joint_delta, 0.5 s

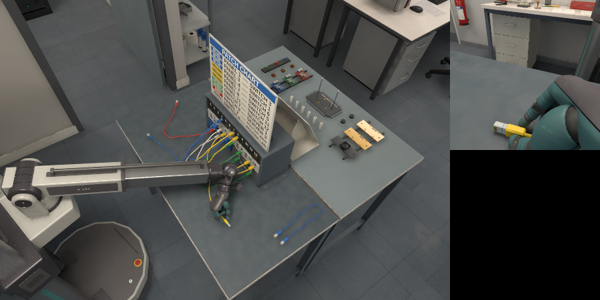R joints 37 79 325 -42 -104 167, 546 -571 15, -12 -55 -83, -97 22 0, 0, tips 17 35 123, 16 62 122, 7 36 87, -9 31 79, -19 32 71. Torso joints 704. Base. Camera 78 -990 1400, 44 40 -80, 67 -74 0

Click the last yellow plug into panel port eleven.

R501499500499499499500t502530485i504477492m500498496r500499496l502499496 B500500500
